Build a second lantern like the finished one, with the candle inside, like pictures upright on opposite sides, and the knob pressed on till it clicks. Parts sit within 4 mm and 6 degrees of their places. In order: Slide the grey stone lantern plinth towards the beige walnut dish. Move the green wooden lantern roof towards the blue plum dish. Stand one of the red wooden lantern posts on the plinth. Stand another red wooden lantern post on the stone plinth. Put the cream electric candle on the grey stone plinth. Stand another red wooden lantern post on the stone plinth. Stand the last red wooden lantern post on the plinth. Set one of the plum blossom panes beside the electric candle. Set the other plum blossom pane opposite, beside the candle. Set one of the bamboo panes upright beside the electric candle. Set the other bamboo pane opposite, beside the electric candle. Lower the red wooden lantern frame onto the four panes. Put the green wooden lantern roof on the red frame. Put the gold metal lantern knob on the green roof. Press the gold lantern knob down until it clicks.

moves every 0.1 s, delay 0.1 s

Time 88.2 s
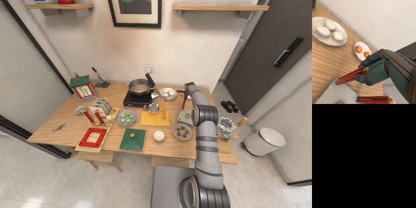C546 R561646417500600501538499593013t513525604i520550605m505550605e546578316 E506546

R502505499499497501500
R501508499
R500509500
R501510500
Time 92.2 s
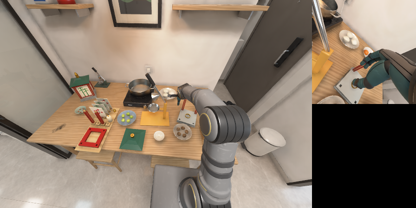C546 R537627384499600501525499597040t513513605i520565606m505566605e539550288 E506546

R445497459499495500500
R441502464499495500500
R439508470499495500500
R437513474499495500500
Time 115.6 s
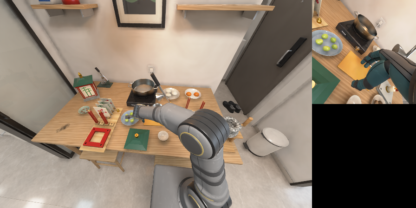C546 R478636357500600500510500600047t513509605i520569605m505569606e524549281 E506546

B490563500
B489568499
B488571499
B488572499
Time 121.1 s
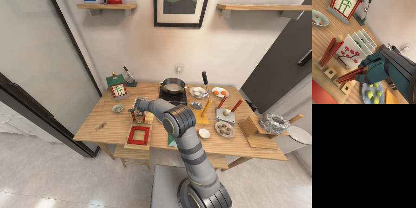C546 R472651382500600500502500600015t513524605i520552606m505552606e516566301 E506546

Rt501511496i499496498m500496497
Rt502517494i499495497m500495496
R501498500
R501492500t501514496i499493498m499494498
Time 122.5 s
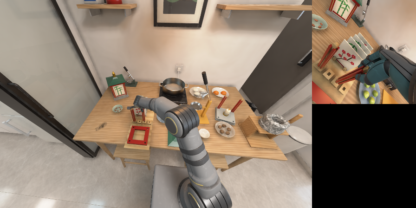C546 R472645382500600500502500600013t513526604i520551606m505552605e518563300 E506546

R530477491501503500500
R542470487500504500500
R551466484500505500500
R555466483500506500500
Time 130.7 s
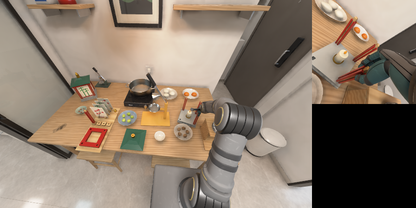C546 R579651377501600499538501592017t513524605i520553606m506553605e553555294 E506546

Rt500492500i500508500m500508500
Rt500490500i500511500m500511500
hold
hold
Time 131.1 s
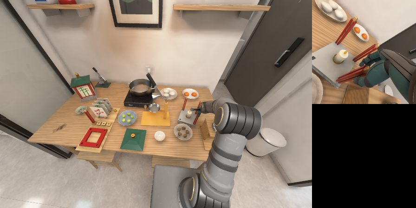C546 R579651377501600499538501592034t513516605i520562606m506562605e553555294 E506546

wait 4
R500499500
R500498500
R500496500
R501494500
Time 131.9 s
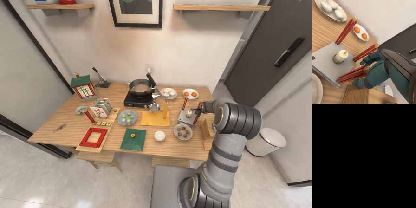C546 R579651377501600499538501592040t513513605i520565606m506566605e553555294 E506546

R499485500
R496472500
R485464497500499500500
R469464494500498500500
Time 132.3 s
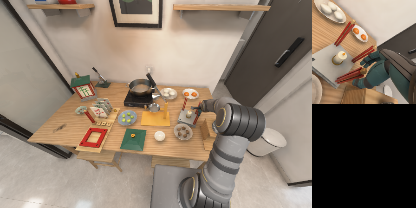C546 R579646377501600499538501592040t513513605i520565606m506566605e552553291 E506546

R452471490500497500500
R441475489500496500500
R437478488500495500500
R435478488500495500500
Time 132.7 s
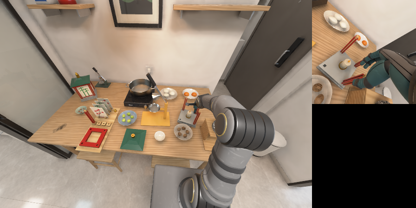C546 R565635374501600499535500594040t513513605i520565606m506566605e546547283 E506546

R435479488500495501500
R434480489500495501500
R434483490500495501500
R433485492500495500500
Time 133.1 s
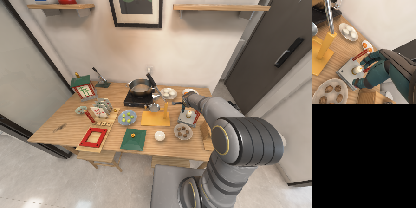C546 R542627370501600500529500596040t513513605i520565606m506566605e540544274 E506546

R432489494500495500500
R432492497500495500500
R432496499500495501500
R431498501500495501500
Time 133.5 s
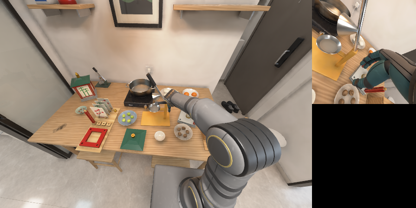C546 R518623367501600500524500597040t513513605i520565606m506566605e536544273 E506546

R431501503500495501500
R432504505500495501500
R432506507500495501500
R432507507500495501500e476519530
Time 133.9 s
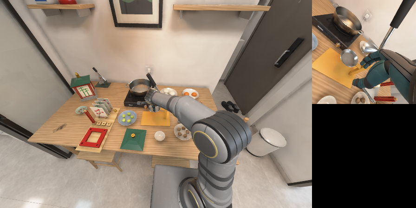C546 R493623368501600500518500598040t513513605i520565606m506566605e530547280 E506546

R435507507500495500500
R440506506500495501500
R451505505
R465503503501497501500
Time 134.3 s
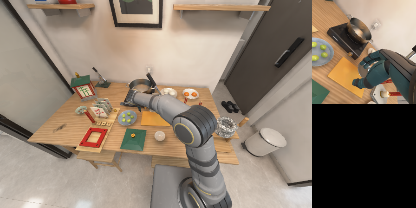C546 R470625370501600499512500599040t513513605i520565606m506566605e521554290 E506546

R481502502
R492500501
hold
hold
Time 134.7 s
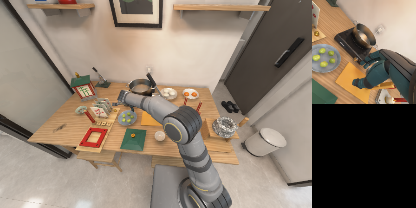C546 R460626371500600500509500600040t513513605i520565606m506566605e516558293 E506546

hold
hold
hold
R502499500
R503499500
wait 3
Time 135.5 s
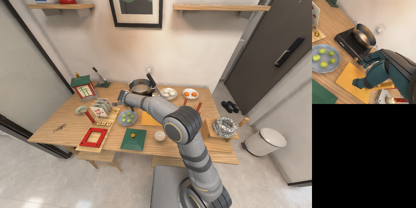C546 R460626371500600500509500600040t513513605i520565606m506566605e516558293 E506546

hold
B499505500
B498515500
B496527500
B494538499
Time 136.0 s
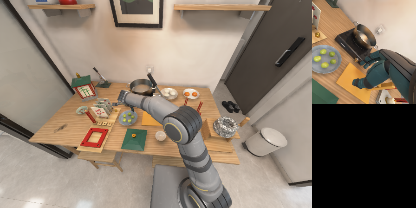C546 R460626371500600500509500600040t513513605i520565606m506566605e517558293 E506546

B492547499
B491556499
B490563499
B490568499
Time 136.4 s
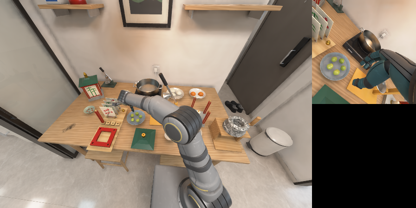C546 R460626371500600500509500600040t513513605i520565606m506566605e519558293 E506546

B489571499
B489573499
B488573499
B489571499
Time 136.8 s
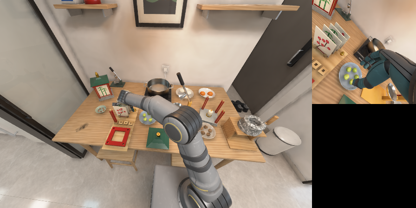C546 R460626371500600500509500600040t513513605i520565606m506566605e520558293 E506546

B490566499
B491560499
B492552499
B493544499
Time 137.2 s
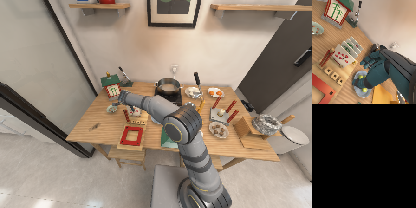C546 R461626371500600500509500600040t513513605i520565606m506566605e520558293 E506546

B494534499
B496523499
B498511500
hold
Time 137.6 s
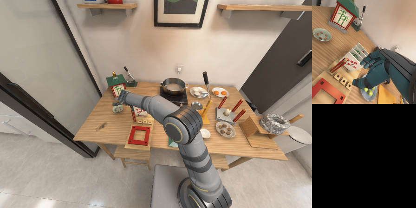C546 R461626371500600500509500600040t513513605i520565606m506566605e518558293 E506546

hold
hold
hold
hold
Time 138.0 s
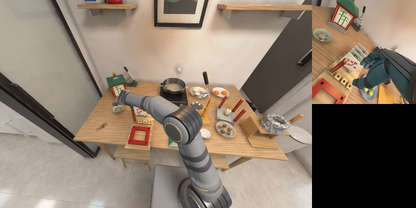C546 R460626371500600500509500600040t513513605i520565606m506566605e517558293 E506546

hold
R498503504t500504500i500497500m500498500
R495507510t500505500i500498500
R488515520t500509499i500496499m499496499
R484521528t500502500i500498500m500499500
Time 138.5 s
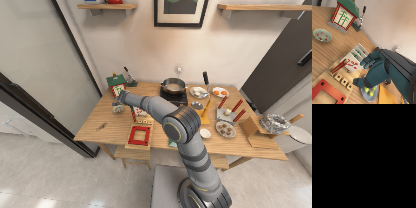C546 R459627372500600500509500600036t513516605i520564606m506564605e515559294 E506546

R482525530500499500500t500499500i500499500m500498500
R485525526
R490520517
R496515509
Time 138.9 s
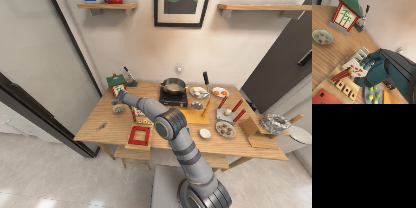C546 R453635381500600500509500600031t513518605i520562605m506562605e509571302 E506546

R499508503
hold
hold
hold
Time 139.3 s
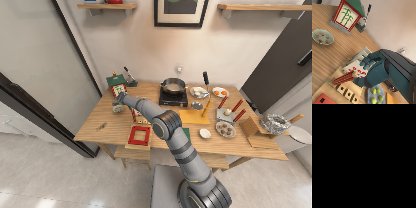C546 R452639384500600500509500600032t513517605i520562605m506561605e507575303 E506546

hold
R501505500
R501513500
R501523500
R501528500
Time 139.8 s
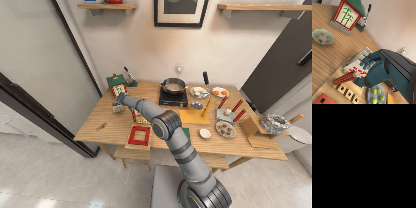C546 R452641384500600500509500600032t513517605i520562605m506561605e507575304 E506546

R501526500
R501519500
R501510500
hold
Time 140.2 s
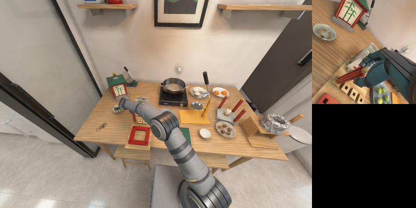C546 R452650383500600500509500600032t513517605i520562605m506561605e506578305 E506546

hold
hold
Rt500503500i500497500m500497500
Rt500505500i500494500m500495500
Rt500505500m500495500
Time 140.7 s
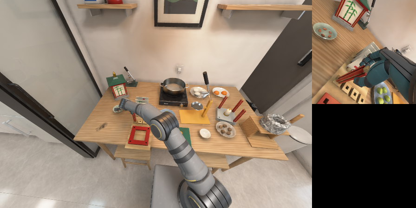C546 R452651384500600500509500600029t513518605i520560606m506560605e506579305 E506546

Rt500505500i500494500m500495500
Rt500505500i500494500m500495500
Rt500504500i500494500m500495500
Rt500505500i500494500m500495500
